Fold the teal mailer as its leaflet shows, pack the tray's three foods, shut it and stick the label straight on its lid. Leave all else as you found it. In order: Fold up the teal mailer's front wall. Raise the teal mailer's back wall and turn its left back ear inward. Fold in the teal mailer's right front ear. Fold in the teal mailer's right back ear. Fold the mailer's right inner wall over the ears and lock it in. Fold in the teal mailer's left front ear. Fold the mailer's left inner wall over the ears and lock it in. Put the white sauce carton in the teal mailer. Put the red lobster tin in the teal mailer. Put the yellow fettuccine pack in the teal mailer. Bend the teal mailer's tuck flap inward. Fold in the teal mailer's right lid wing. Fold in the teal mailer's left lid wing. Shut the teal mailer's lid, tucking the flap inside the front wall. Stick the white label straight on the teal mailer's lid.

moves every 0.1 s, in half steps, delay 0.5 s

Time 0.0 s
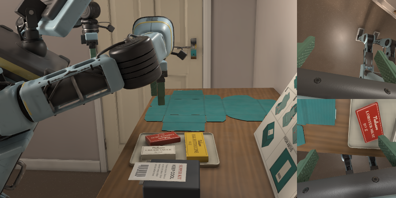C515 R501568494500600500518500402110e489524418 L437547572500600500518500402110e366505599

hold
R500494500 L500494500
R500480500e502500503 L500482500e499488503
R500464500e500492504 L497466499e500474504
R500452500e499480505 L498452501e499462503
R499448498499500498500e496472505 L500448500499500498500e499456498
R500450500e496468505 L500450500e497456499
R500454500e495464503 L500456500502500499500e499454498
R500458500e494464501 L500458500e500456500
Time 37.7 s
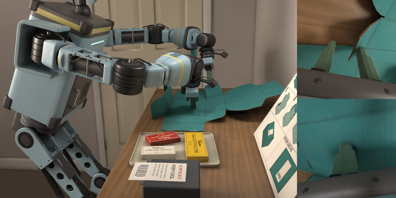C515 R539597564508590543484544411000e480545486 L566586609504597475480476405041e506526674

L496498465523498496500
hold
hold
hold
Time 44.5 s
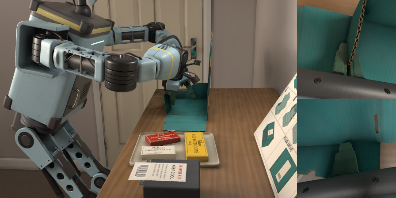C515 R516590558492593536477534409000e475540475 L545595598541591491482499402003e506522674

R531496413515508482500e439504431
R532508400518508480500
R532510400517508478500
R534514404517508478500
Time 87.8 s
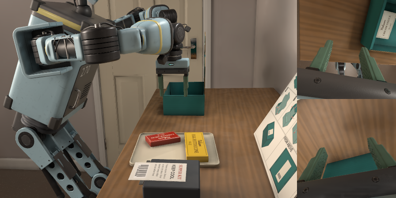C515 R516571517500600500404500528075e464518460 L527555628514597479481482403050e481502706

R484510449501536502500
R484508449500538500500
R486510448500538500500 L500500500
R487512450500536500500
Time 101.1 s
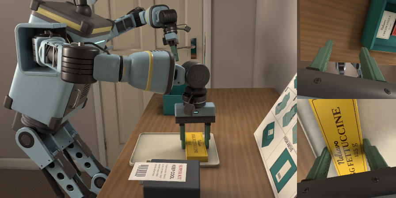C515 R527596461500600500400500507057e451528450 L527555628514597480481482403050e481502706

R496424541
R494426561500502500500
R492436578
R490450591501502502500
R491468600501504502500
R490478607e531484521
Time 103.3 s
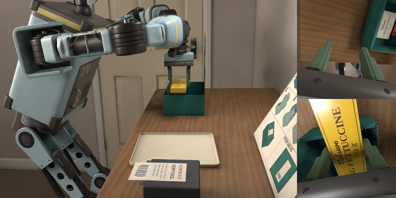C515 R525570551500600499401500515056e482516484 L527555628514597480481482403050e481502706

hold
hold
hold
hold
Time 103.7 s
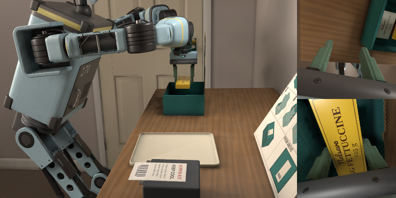C515 R531572573499600500401499516056e489517505 L527555628514597480481482403050e481502706

R500536500
R502572499
R499584498e503538501
R502568499e501528502
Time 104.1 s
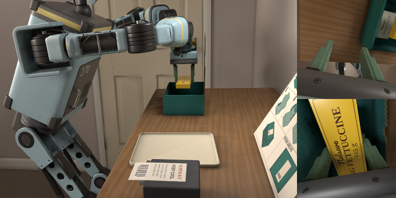C515 R531572573500600500401500517056e490517507 L527555628514597480481482403050e481502706

R500552500
R500536500500500500500
R497522499
hold
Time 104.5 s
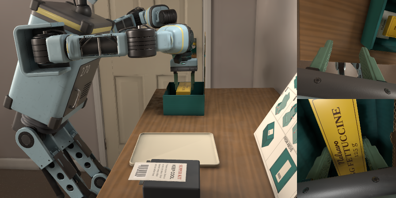C515 R531582573500600500401500517056e490521507 L527555628514597480481482403050e481502706

hold
R500502500500500500515
hold
hold
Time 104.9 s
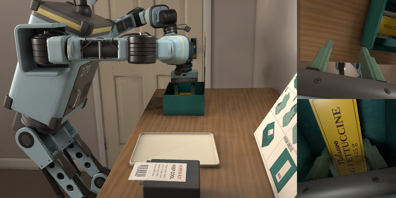C515 R531592573500600500401500517057e490527508 L527555628514597480481482403050e481502706

hold
hold
hold
R500454500500500500529 L510518462506498490500
R499408498 L518534423512496477500
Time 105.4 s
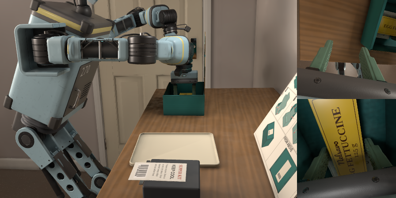C515 R531592573500600500401500517071e490527508 L527555628514597480481482403050e481502706

R497392483 L521542405513494471500
R493404465501500497500 L520542407512494472500e561478407
R491414445499500494500 L517544421509496476500e552484410
R487422429498500492500 L513546439508498482500
R485428418497498490500 L508552463505498488500
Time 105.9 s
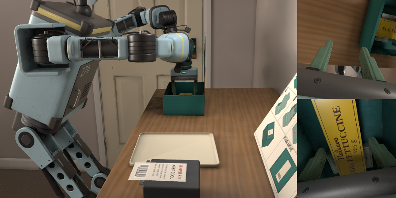C515 R531586574500600500401500517085e490526508 L529558623519597482481486403050e483501704

R486428416498498489500 L504556484
R488428419498500489500 L500560496
R494426425498500492500 L500556500
R509424439499500498500 L500534500
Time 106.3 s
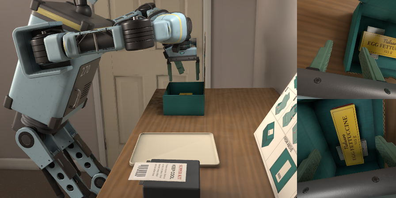C515 R530566564504600500402504517101e488514500 L533567605537592492483498401050e496497685

R530428455500500504500
R559446470
R584468481500500504500 L499500503
R594488492 Le498490497
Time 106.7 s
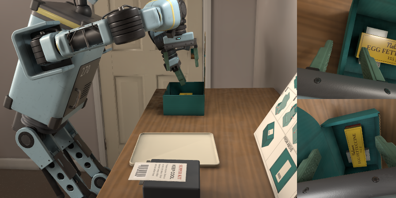C515 R527550547512599499402512516101e480506484 L533580601540591494484500401050e502502677

R592498502499500503500e531492581
R572504525
R549504553
R532510576
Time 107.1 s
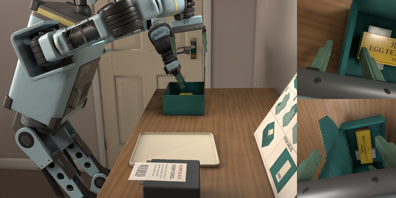C515 R536536538510599499402510516101e478501483 L533582601541591493484500401050e503505677

R521510580
R510508554
hold
hold
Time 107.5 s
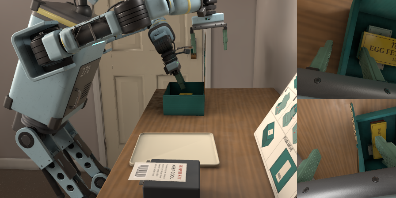C515 R553536541508600499402508516101e484499499 L533582601541591493484500401050e502504676

hold
hold
hold
hold
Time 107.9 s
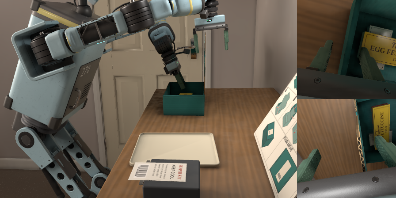C515 R557537554508600499402508516101e488500515 L533582602540591493484500401050e502504676

hold
hold
hold
R504510500 L501498502500500500460
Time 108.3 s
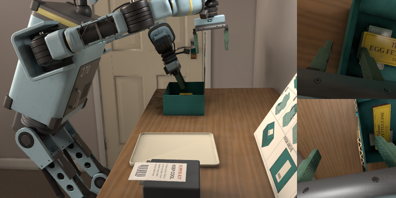C515 R557537554508600499402509516101e488500515 L533582602541591493484500401050e502504676

R509520499 L500498500500500500460
R504522500 L500500500500500500460
R497518499 L500502500500500500465
R487514501
R479514503
R477518504
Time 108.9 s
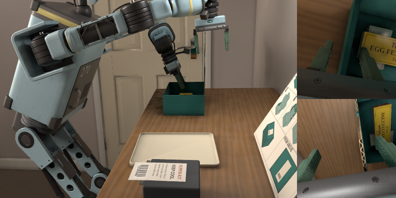C515 R558539553509600499402509516101e488501515 L533582602541591493484500401042e502504676

R480524502
R482530501
R480536502499500498500
R476544502499500494500
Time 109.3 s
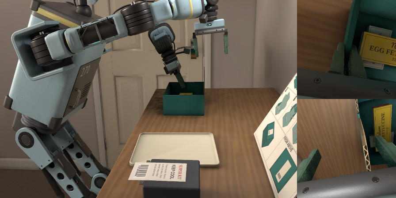C515 R556541554508600499402508516101e488502514 L533582602541591493484500401009e502504676

R472548504498500489500
R477556504497500479500
R485552502495500471500
R497540499493500465500
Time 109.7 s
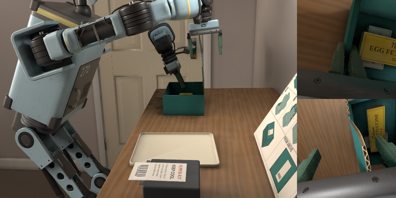C515 R551542555508600499402508516101e487502508 L533582602541591493484499401009e503504676

R511534498494500462500
R521532497494498462500
R529532495494498462500
R535530493494500462500
